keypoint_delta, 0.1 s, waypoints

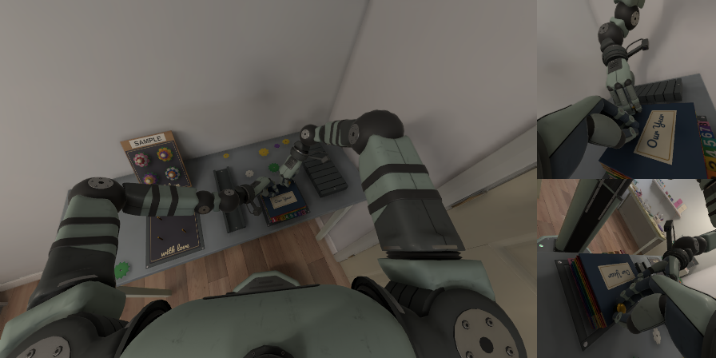R 79 623 381, 1 100 -1, -73 0 -68, 10, tips 10 27 104, 20 48 105, 5 50 105, -8 34 51. L 24 620 336, 59 80 4, -36 31 -88, 0, tips 13 -35 104, 20 -41 105, 5 -42 105, -9 -35 50. Base. Head -6 57. Camera 684, 0 84 54, 100 0 0

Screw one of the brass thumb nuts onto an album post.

R501500501497500480501500518t507525489i498488495m499487493r500501497 L501503500495503493499501501t500497500i500501500m499501500r500500499 B500500500 E499499
